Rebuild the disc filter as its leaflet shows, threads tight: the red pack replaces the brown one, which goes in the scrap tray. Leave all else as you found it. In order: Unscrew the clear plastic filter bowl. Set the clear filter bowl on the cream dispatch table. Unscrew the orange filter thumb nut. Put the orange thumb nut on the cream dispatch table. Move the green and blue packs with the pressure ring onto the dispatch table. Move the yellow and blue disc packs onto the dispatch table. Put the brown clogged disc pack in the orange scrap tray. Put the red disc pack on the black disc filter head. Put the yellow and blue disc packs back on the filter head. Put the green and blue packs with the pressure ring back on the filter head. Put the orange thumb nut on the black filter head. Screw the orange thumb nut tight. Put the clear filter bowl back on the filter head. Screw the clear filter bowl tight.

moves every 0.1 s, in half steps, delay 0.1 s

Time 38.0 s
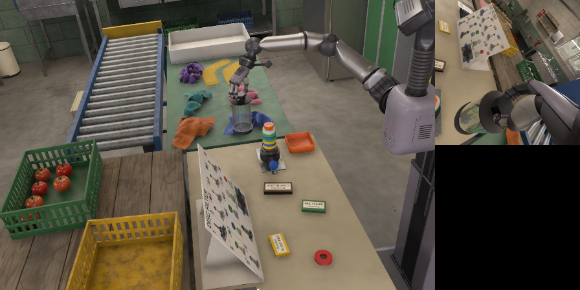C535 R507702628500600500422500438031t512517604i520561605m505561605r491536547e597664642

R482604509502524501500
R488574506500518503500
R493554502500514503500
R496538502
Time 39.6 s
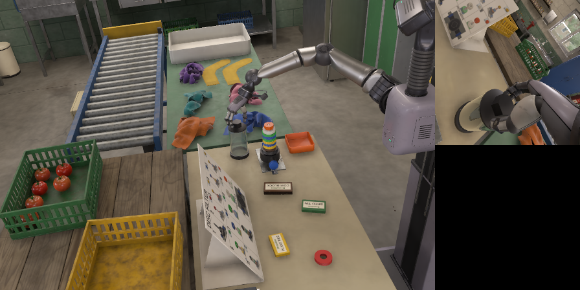C535 R502735631500600500411500455052t512507605i520572606m505572605r491535550e593674644

Rr500500503
R503496497
R501486498500502500500i500499500
R504474498500504500500
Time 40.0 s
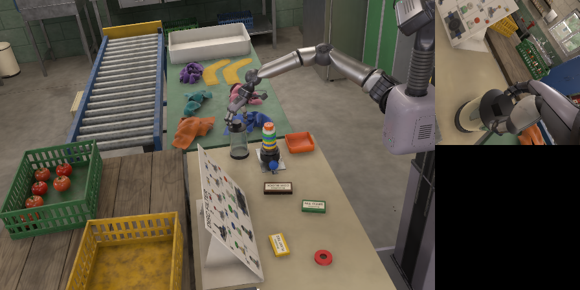C535 R501735631500600500411500455055t512505605i520574606m505573605r491534555e593674644

R505452497500506500500
R509438495500510500500
R515438491500518500500
R522452489500528500500
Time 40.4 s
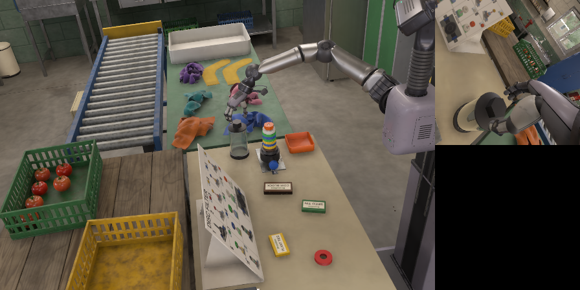C535 R502728630500600500409500459055t512505605i520573605m505573605r491534555e595670644

R524468486500548500500
R523482485500570500500
R527488483500594500500
R533490485500612500500
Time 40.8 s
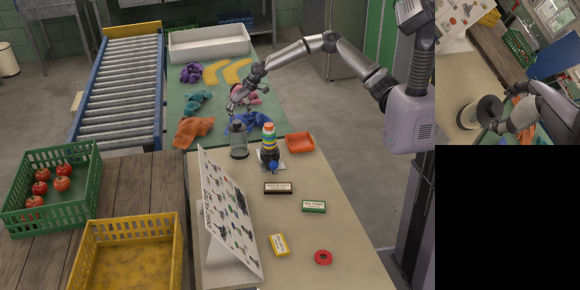C535 R505724629501600500402501479055t512505605i520573605m505573605r491534555e599660641

R540488486500624503500
R544486487502632504500
R547486484502634504500e481470294
R546488481502634504500e480502324
